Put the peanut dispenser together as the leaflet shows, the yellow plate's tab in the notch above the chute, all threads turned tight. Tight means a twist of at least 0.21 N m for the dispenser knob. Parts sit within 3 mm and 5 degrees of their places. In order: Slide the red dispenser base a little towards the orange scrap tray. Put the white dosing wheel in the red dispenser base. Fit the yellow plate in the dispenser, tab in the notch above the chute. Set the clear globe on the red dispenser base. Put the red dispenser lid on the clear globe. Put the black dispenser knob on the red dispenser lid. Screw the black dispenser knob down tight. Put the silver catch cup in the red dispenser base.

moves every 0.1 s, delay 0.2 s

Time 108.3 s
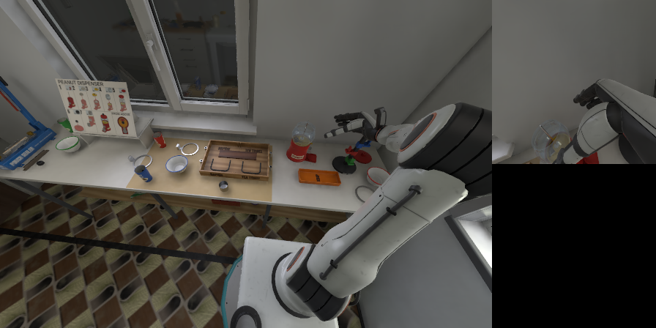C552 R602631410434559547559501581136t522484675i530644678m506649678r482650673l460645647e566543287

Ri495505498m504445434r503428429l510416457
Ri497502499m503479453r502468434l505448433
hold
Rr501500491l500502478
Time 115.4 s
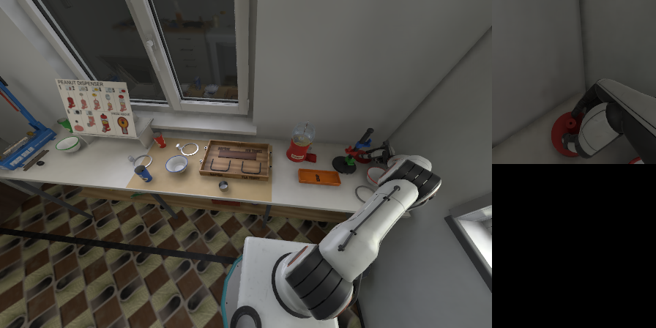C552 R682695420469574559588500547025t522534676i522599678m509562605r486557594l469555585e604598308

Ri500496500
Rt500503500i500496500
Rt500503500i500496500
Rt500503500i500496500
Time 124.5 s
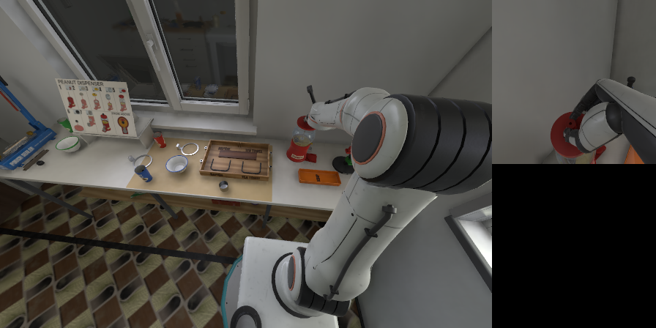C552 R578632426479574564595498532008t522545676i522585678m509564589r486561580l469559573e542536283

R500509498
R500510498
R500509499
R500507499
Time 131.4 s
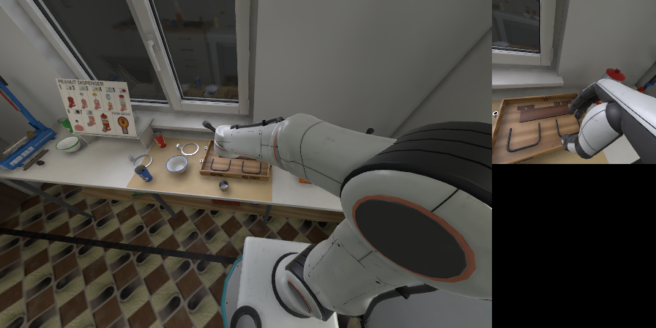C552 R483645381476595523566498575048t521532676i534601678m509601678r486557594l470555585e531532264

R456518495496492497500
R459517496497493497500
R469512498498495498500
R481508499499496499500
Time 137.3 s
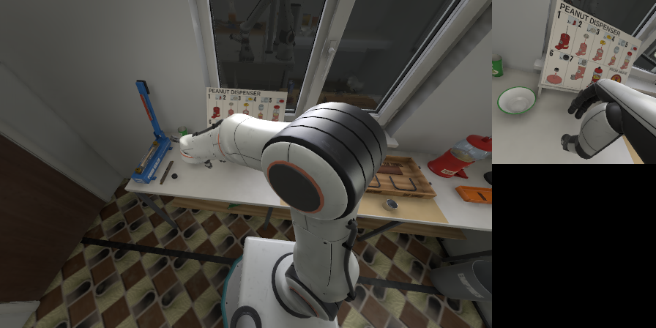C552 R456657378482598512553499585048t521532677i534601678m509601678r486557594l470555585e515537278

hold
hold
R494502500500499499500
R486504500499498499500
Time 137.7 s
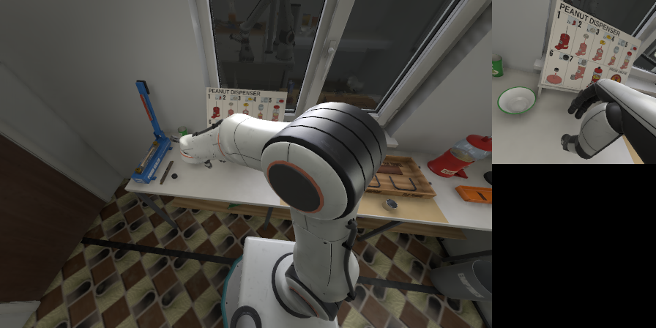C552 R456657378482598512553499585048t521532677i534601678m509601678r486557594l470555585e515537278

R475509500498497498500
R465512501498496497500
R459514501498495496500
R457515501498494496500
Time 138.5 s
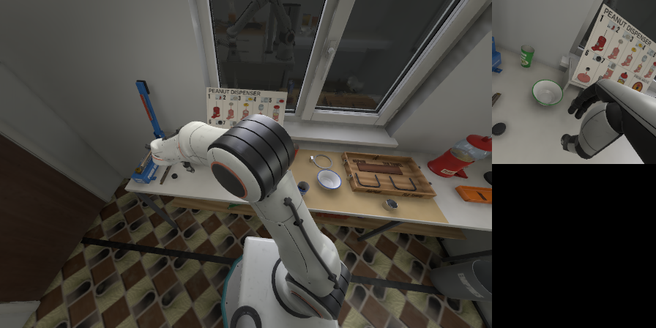C552 R432666378491599505544500590048t521532677i534601678m509601678r486557594l470555585e497548288

R457514500499494498500
R456515499499495498500
R458514499500496498500
R461513499500496498500
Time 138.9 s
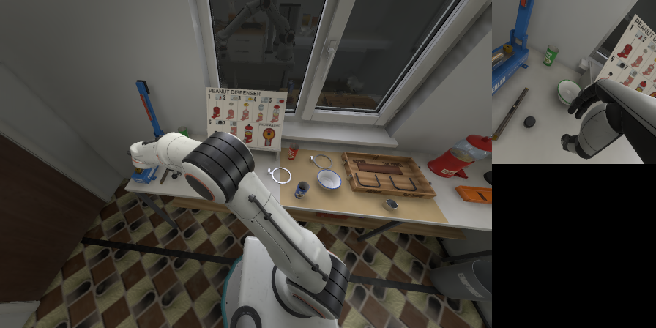C552 R410674378497600501535500594048t521532677i534601678m509601678r486557594l470555585e483560293

R472509500500497499500
R482506500500498500500
R492501500
hold
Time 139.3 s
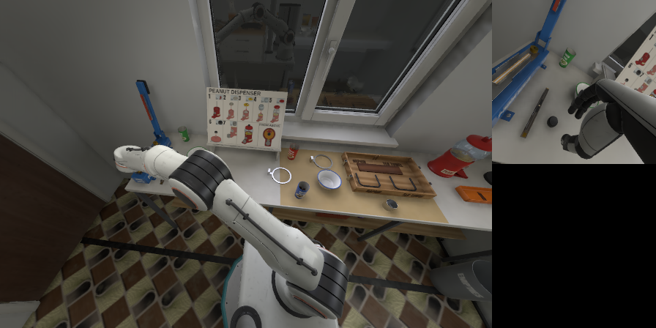C552 R396680378501600500531500595048t521532677i534601678m509601678r486557594l470555585e473574296

hold
hold
hold
hold
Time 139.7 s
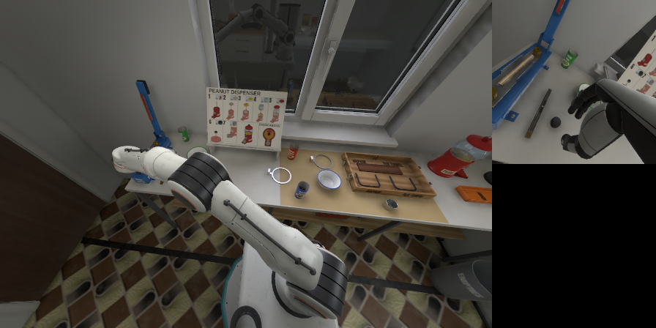C552 R394680378500600500530500595048t521532677i534601678m509601678r486557594l470555585e471576296

R500504502
R498510505
R496517510
R494522512
R495526511
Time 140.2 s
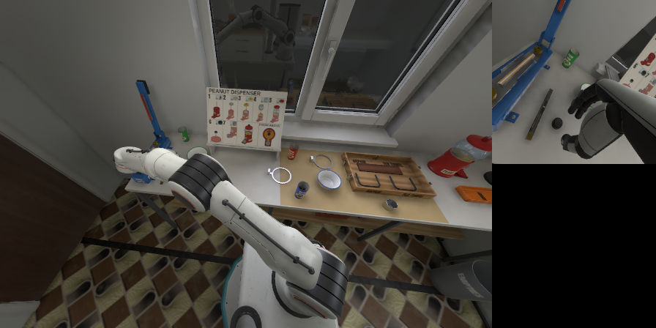C552 R393683380500600500530500595048t521532677i534601678m509601678r486557594l470555585e470578297

R497525507
R499520503
R500516500
R500511499
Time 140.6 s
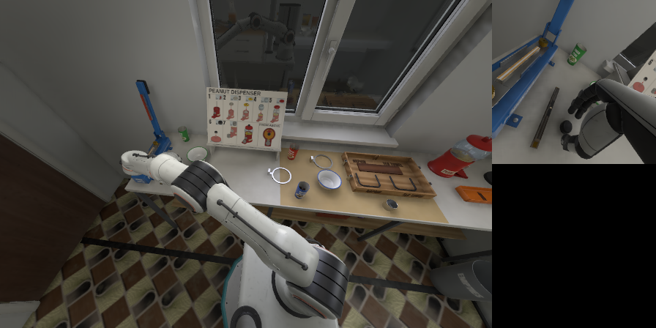C552 R391693384501600499530500595048t521532677i534601678m509601678r486557594l470555585e467588300

R500505499
R501501499
hold
hold
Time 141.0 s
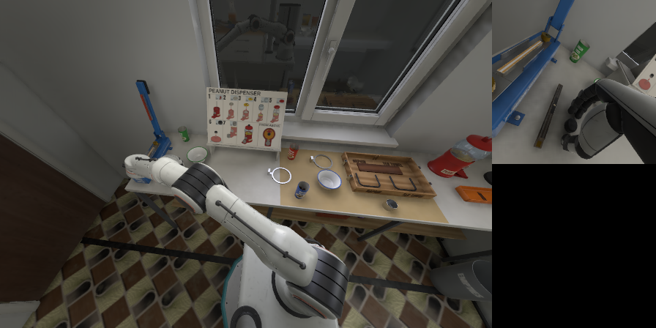C552 R391699384500600500530500595048t521532677i534601678m509601678r486557594l470555585e466591301

Rt500503500i500498500m500497500
Rt500505500i500495500m500495500
Rm500495500
Rt500504500i500495500m500495500
Rt500504500i500495500m500495500
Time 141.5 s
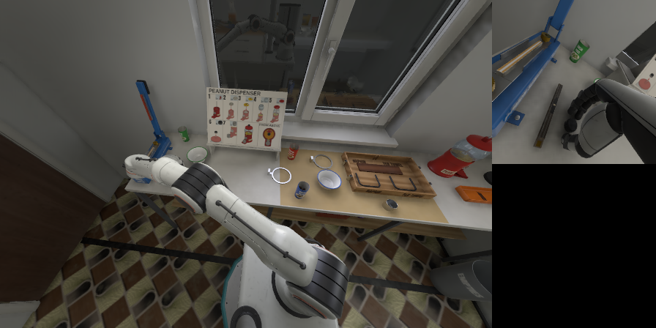C552 R391699384500600500530500595042t521534677i534598678m509597678r486557594l470555585e466591301

Rt500504500i500495500m500495500
Rt500505500i500495500m500495500
Rt500505500i500495500m500495500
Rt500506500i500495500m500495500
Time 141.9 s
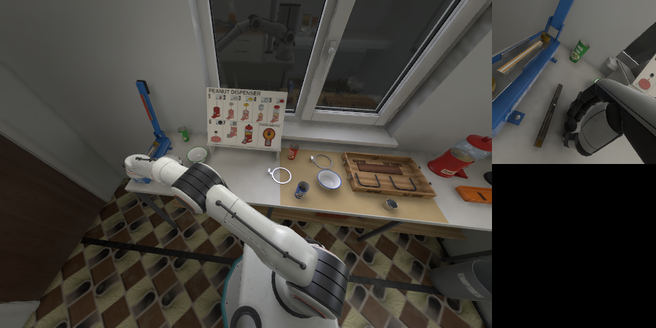C552 R391699384500600500530500595033t522537677i534592678m509591678r486557594l470555585e466591301

Rt500506500i500495500m500495500
Rt500502500i500495500m500499500
Rt500503499i500499500m500499499
Rt500510497i499498499m500496498r500500498l501500498
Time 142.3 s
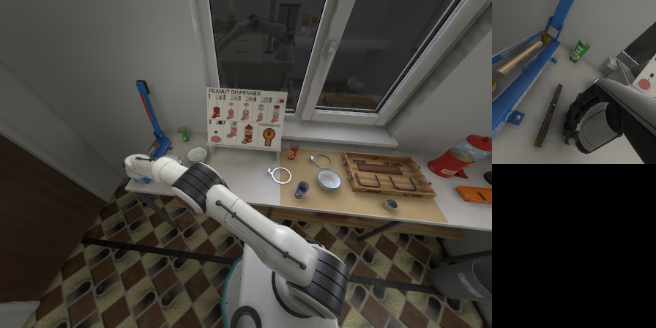C552 R391699384500600500530500595025t522540678i534586678m509586679r486557594l470555585e466591301

Rt501517496i499495498m500493497r500500496l501500496
R501499499t502521494i498492497m500491496r500500496
R501497499t502519495r500500496l501501496
R501492500m499490496r500500496l501501496
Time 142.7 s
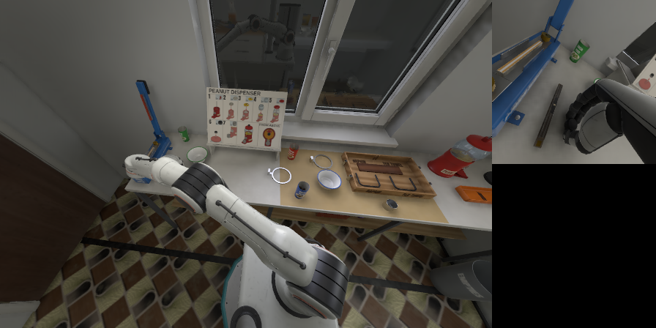C552 R391699384500600500530500595023t521542677i534586678m509587678r486557591l470556582e466591301

R501482500t501518495r500500496
R503473499r500501496l500501497
R509466499500502500500r500501496l500501497
R517462500500504500500
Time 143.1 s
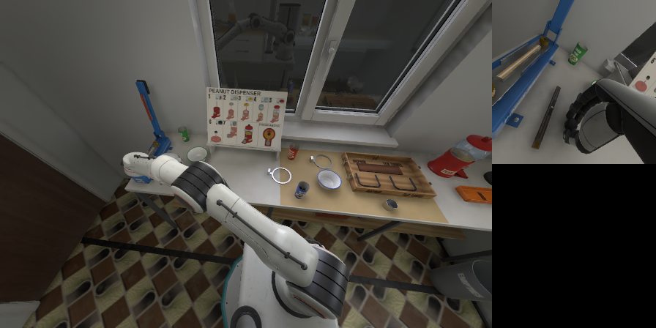C552 R391694384500600500530500595022t522543677i533586678m508586678r486557586l470557578e467589301

R528462501500506500500r499501497l500501497
R537465501500506500500
R543467500500506500500r499502498l500501498
R545469499499506499500
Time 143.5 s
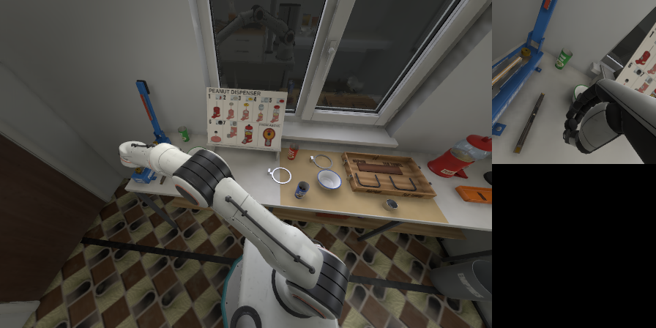C552 R400679385500600500536500593022t521543677i533586678m508586678r486558582l470558574e472577299

R547470500499505499500
R547472500499505499500r500502498
R546474500500505499500
R542477500500504499500
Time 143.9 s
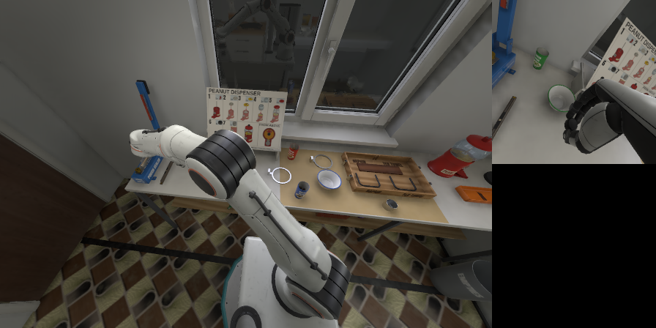C552 R419666385499600500543500590022t521543677i533586678m508586678r486559581l469559573e484561296

R533482500
R522488499499502499500
R511494499
hold
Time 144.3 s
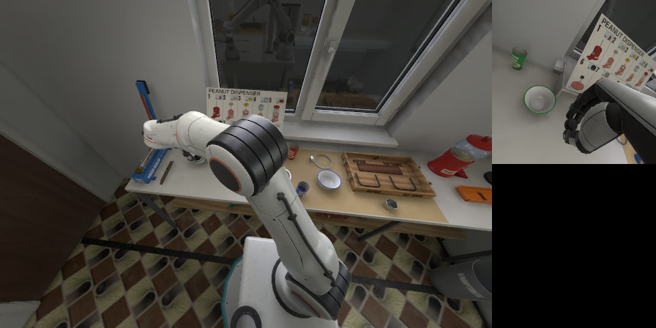C552 R434657385499600500547500588022t521543677i533586678m508586678r486561579l469559573e495550292

hold
R501499500500500499500
hold
R501499499
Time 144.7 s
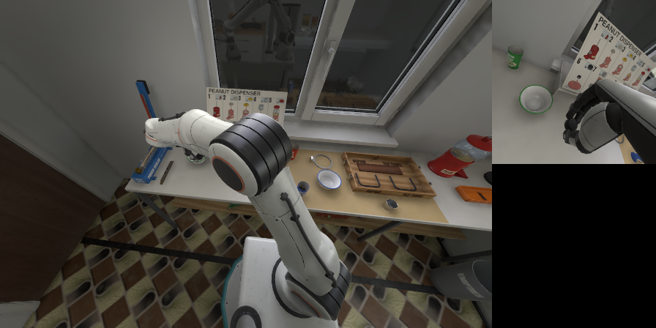C552 R436656385500600500548501588022t521543677i533586678m508586678r486561579l469559573e497549291

B500497500
B500493500
B500487500
B500482500
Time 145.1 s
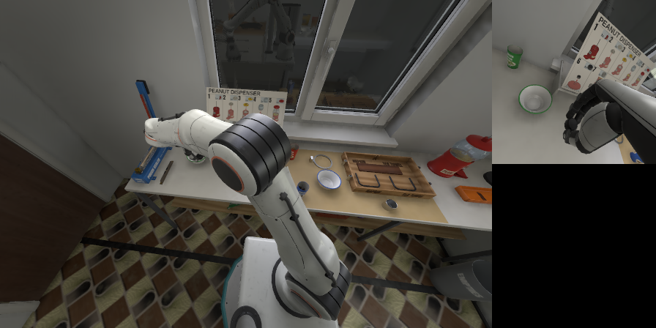C552 R436656385500600500548500588022t521543677i533586678m508586678r486561579l469559573e497549291

B500476500
B499471500
B499467501
B499463501
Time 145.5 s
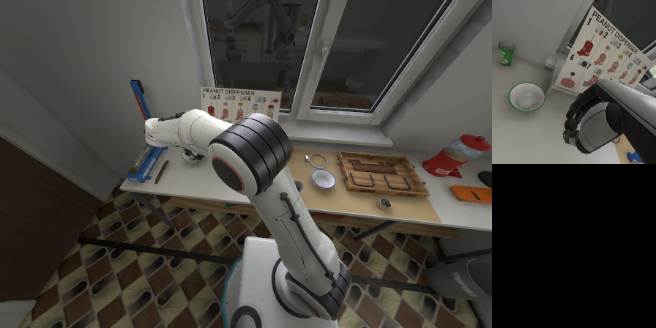C552 R436656385500600500548500587022t521543677i533586678m508586678r486561579l469559573e495549291

B500459500
B500454500
B499449500
B499445500
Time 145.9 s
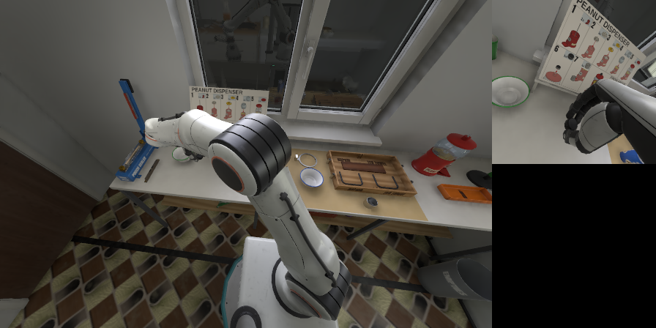C552 R436656385500600500548500587022t521543677i533586678m508586678r486561579l469559573e497549291

B499442500
B500439501
B499437501
B499433501
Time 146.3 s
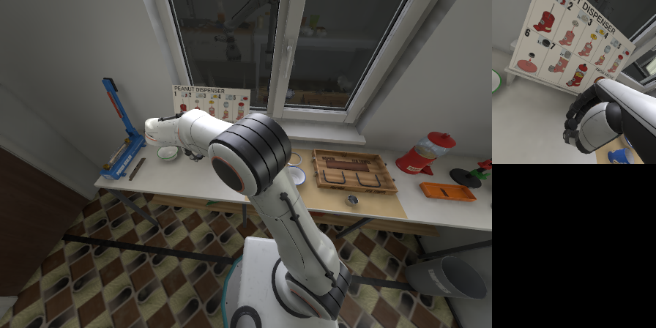C552 R436656385500600500548500588022t521543677i533586678m508586678r486561579l469559573e497549291

B499431500
B499430500
B499427500
B499427501
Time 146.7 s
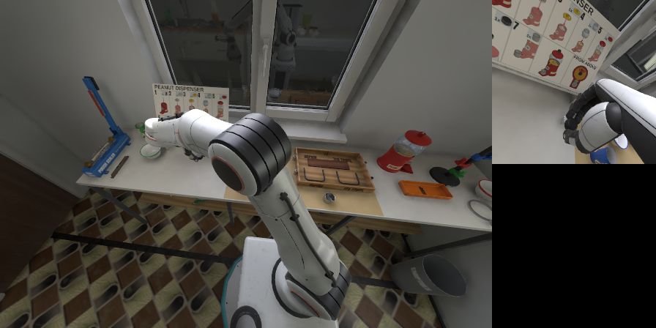C552 R436656385500600500548500588022t521543677i533586678m508586678r486561579l469559573e493549292

Rt500518495 B499425501
B499426500
B499427500
B499427501
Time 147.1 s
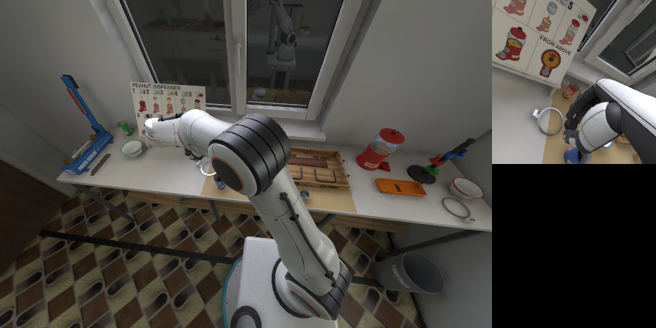C552 R436656385500600500548500588022t521543677i533586678m508586678r486561579l469559573e492549292

B499427501
B499428500
B499428500
B499431500
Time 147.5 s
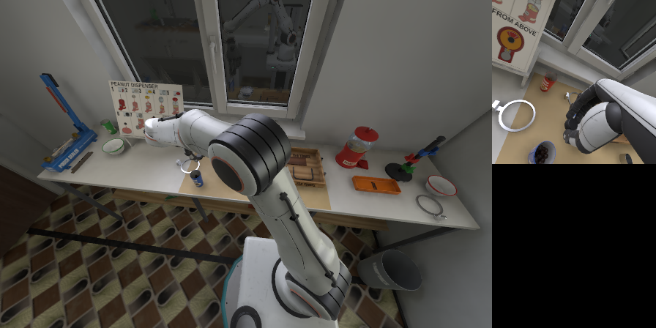C552 R436656385500600500548500588022t521543677i533586678m508586678r486561579l469559573e496549291

B499433501
B500436501
B500438500
B499442500
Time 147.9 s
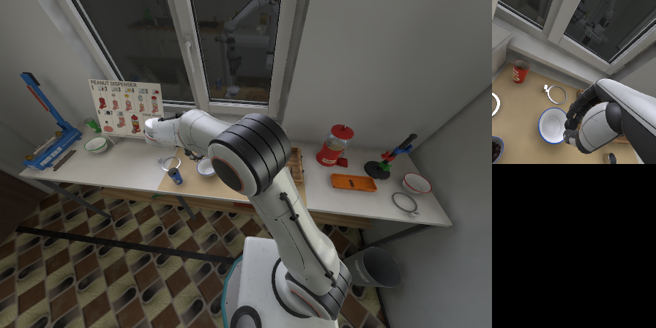C552 R436656385500600500548500588022t521543677i533586678m508586678r486561579l469559573e496549291

B499445500
B499448501
B499453501
B499457500
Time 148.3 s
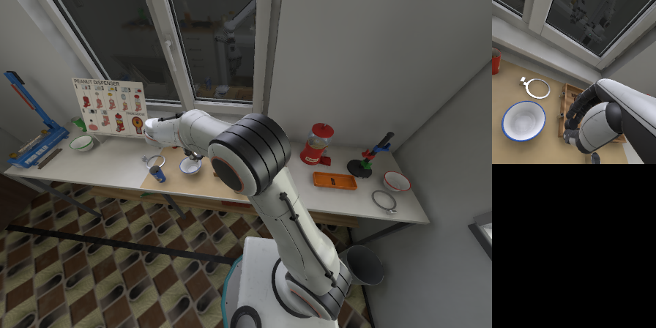C552 R436656385500600500548500588022t521543677i533586678m508586678r486561579l469559573e493549292

B500461500
B500466500
B500471500
B500476500
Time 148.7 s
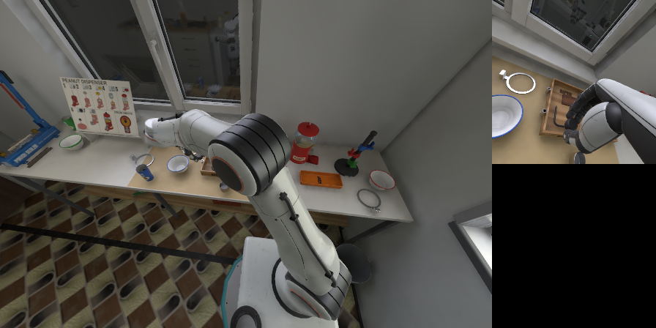C552 R436656385500600500548500588022t521543677i533586678m508586678r486561579l469559573e496549292

B500481500
B499487500
B499492500
hold
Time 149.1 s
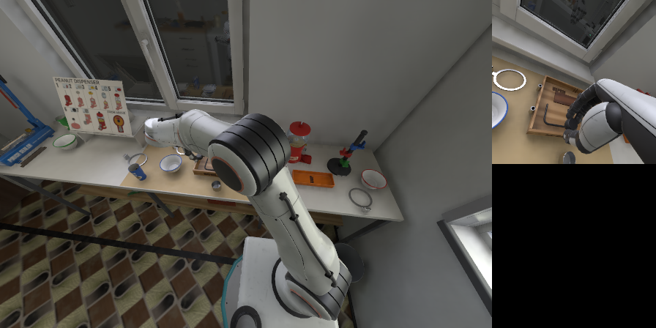C552 R436656385500600500548500588022t521543677i533586678m508586678r486561579l469559573e495549291

hold
hold
R509497501
R519494503500501500500
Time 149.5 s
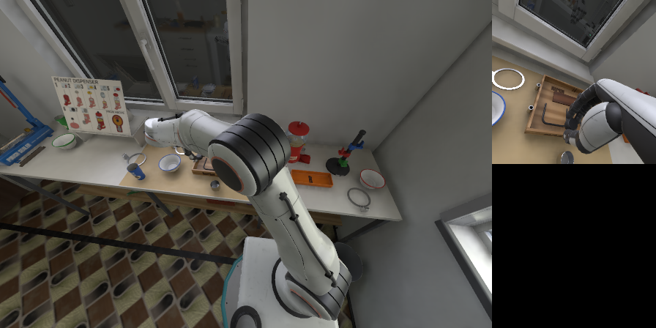C552 R436656385500600500548500588022t521543677i533586678m508586678r486561579l469559573e496549291

R532490505
R543488507500502500500
R550486509
R552485509500502500500
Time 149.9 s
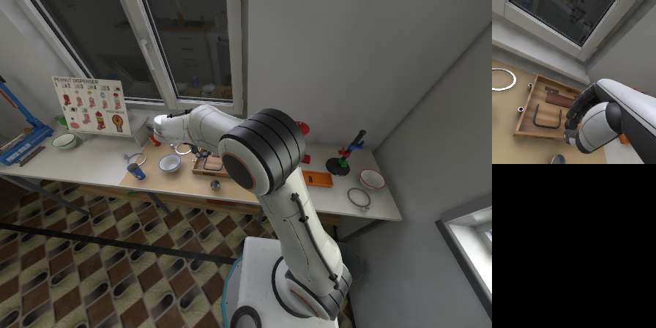C552 R446654387500600500549500587022t521543677i533586678m508586678r486561579l469559573e501547290

R553485509500503500500
R552484509500503500500
R552483510500503499500
R552483510500503499500
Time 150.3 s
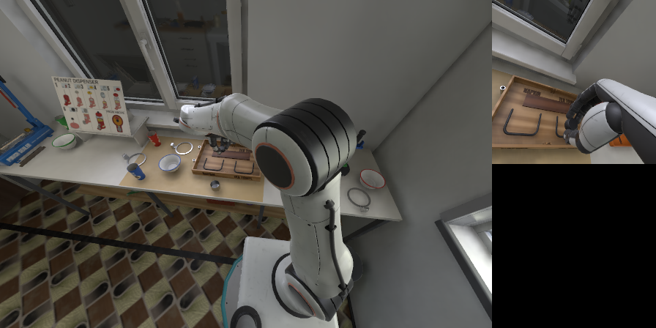C552 R468648391499600499552501585022t521543677i533586678m508586678r486561579l469559573e512540286

R552483510501503499500
R552482510501503499500t502518495i499492497
R551482509500503499500
R552482510500503499500
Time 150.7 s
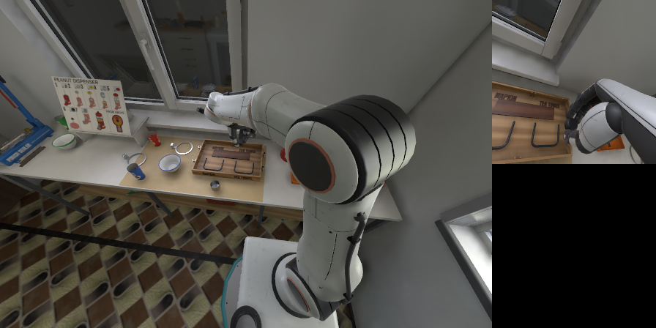C552 R490641396499600500556501583022t521543677i533586678m508586678r486561579l469559573e522536282

R552482510500503499500
R550482510501504499500
R551482510501504499500
R552482510501504499500
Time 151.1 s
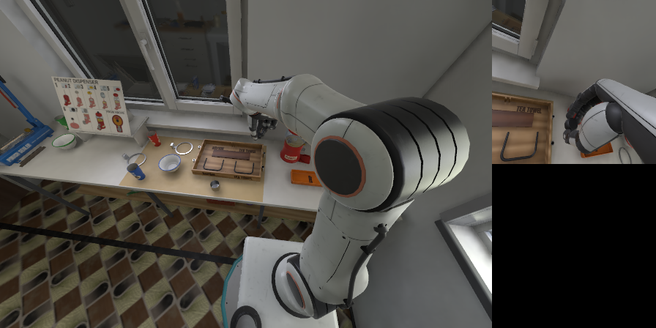C552 R512633400499600499559501581022t521543677i533585677m508586678r486561579l469559573e528535278

R552483510500504499500
R552485511500504499500
R552487511501504499500
R552489511501505499500
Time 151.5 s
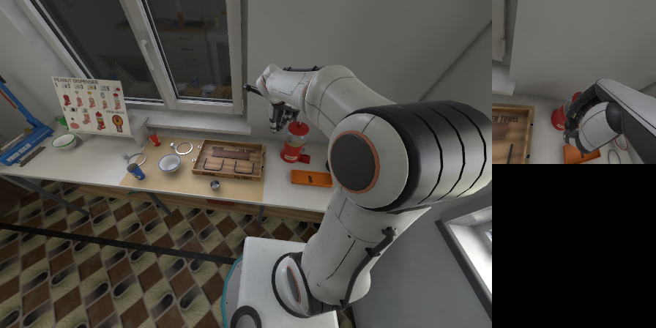C552 R535626405499600499564501577022t521543677i533585677m508586678r486561579l469559573e533534277

R552492512501505499500
R552497512501505499500
R550504511501506499500
R545510510500506499500
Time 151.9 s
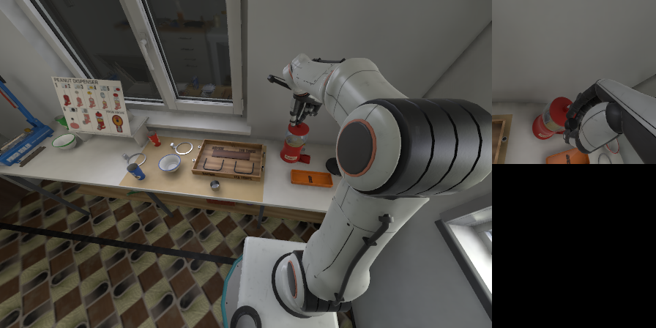C552 R554622410499600500568501573022t521543677i533585677m508586678r486561579l469559573e536535281

R532511508500504499500
R521509505501503499500
R509504501
hold
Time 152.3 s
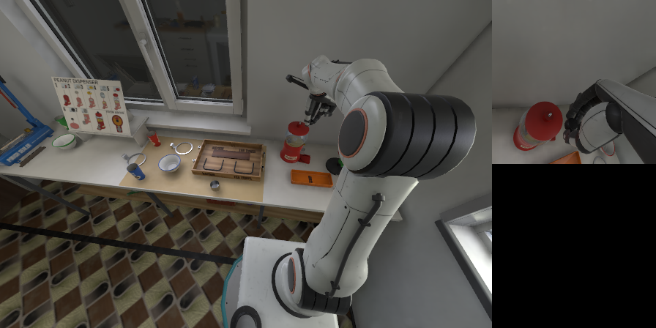C552 R574626415499600499574501568022t521543677i533585677m508586678r486561579l469559573e540537288

hold
hold
hold
hold
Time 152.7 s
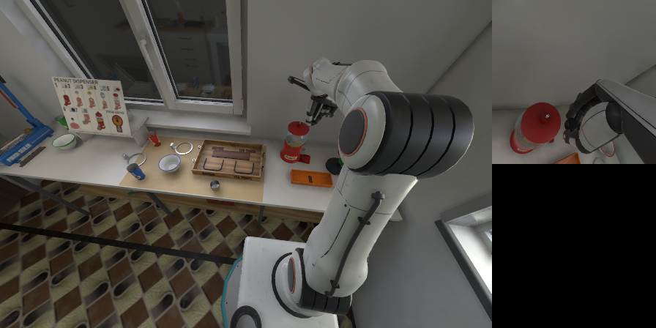C552 R576627415500600500574500567022t521543677i533585677m508586678r486561579l469559573e541538289

R499499499
hold
R499499498
hold
hold
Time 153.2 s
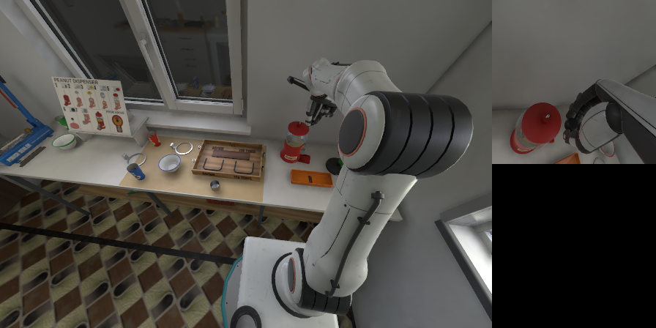C552 R575627415500600500574500567022t521543677i533585677m508586678r486561579l469559573e541538289

hold
R498500502
R495500505
R492500510
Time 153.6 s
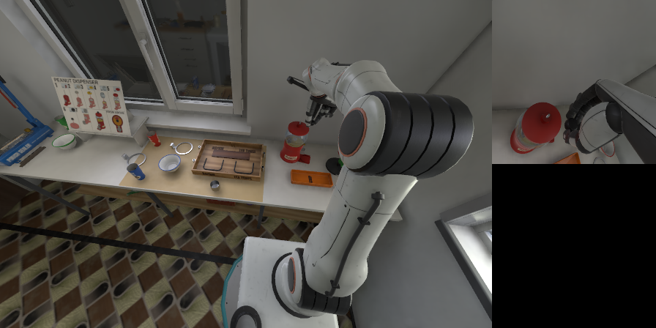C552 R575627415500600500574500567022t521543677i533585677m508586678r486561579l469559573e541538289

R489499513
R487499515
R487500516
R489502513
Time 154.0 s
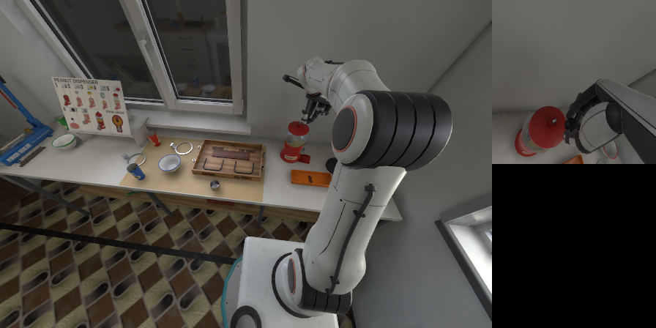C552 R572628419500600500574500567022t521543677i533585677m508586678r486561579l469559573e540539292

R492503509
R496504504
R499505501
R500506499
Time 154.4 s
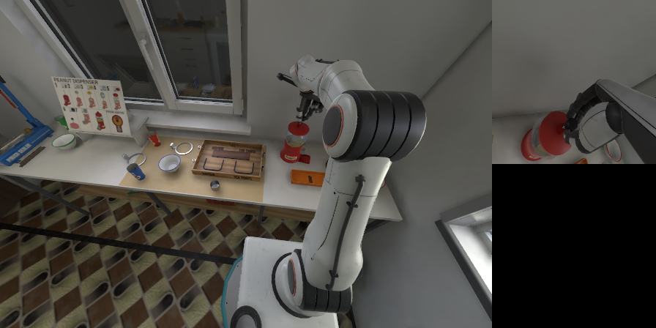C552 R567629425500600500574500567022t521543677i533585677m508586678r486561579l469559573e539542298

R501506499
R501505499
hold
R501501498t502515496i499493498m500491496
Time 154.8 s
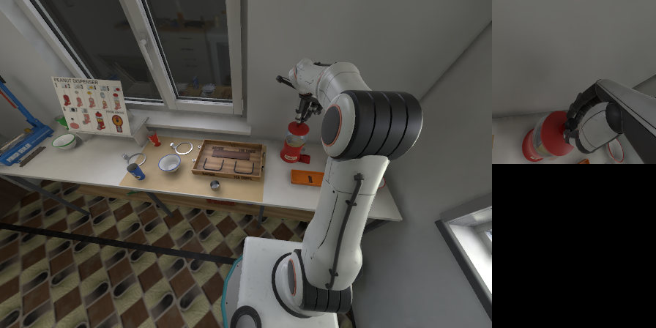C552 R567631426500600500574500567022t521543677i533585677m508586678r486561579l469559573e539543299

Rt502512497i499495499m500492497l500501499
R500499499
hold
Rm500493497
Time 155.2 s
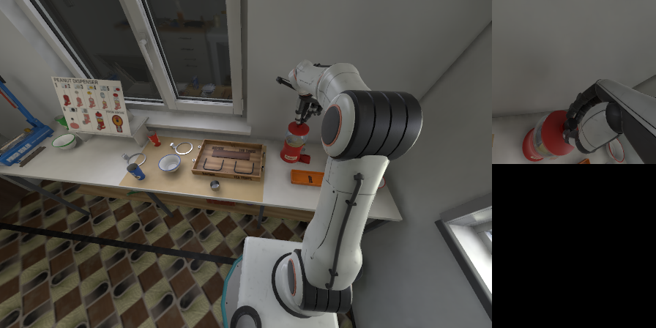C552 R567632426500600500574500567022t522542677i534586678m509586678r486561579l469559572e539543299

R500500499
hold
R501501499
R501502499
hold
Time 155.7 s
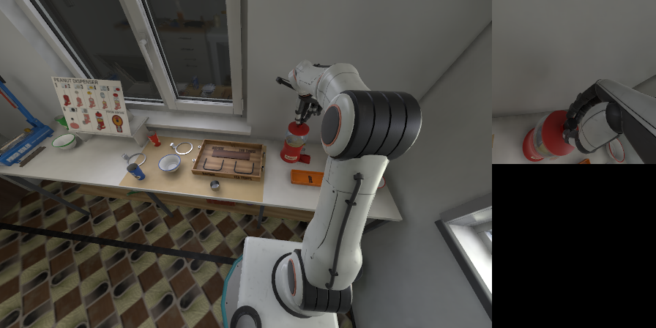C552 R567633426500600500574500567023t522542677i533586678m509586678r486561579l469560572e539543299

R500500499500502500500
R500500499500513500500t500514496i499494498
R500500499500525500500
R501500499500534500500m499492497
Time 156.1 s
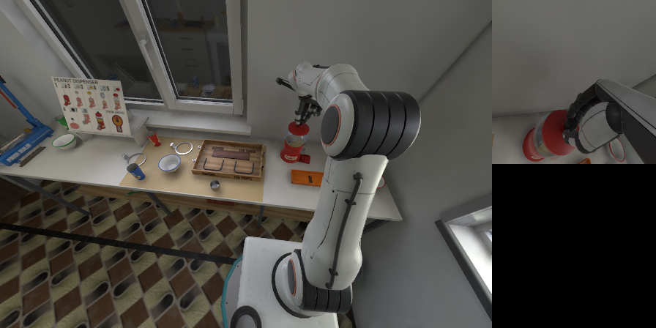C552 R567634426500600500575500566023t522542677i533586678m509586678r486561579l469560572e539543300

R501500498500539500500t501511498i500495499m499494498
R500500498499538500500t500504499i500499499m500498499
R500500498499531500500t501500500i500501500m501501500
R500500499t500499500i499502500m501502500
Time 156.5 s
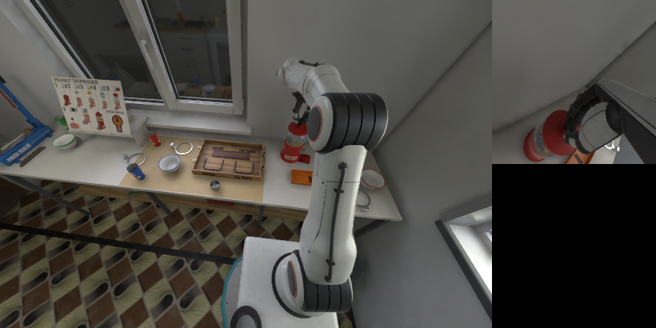C552 R567634426499600501597500525023t521542677i534585678m509586678r486561579l469560572e537549309

R500500499499499500500t501499500i500502500m500502500
R500499499499483500500t500498500i500503500m500502500
R500499499499472500500t500495500i500507500m500507500r500499502l500499502
R501498498500464500500i500507500l501496504
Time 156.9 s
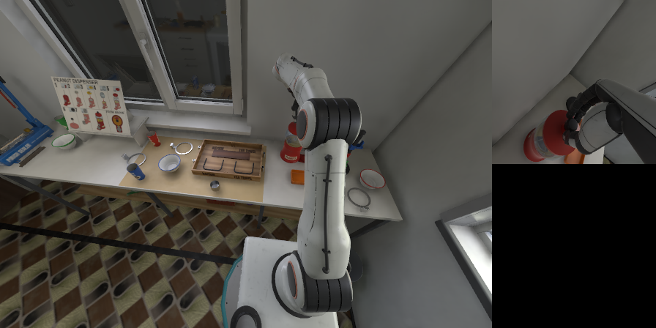C552 R567634426500600501600500500027t521540677i533587678m509589678r486561579l469560572e536555316

R500498498501458500500t500499500r500499507l501498506
R500498498502458501500r500499505l501498508
R500498499501460501500r500498509
R501498499501464501500l501499505
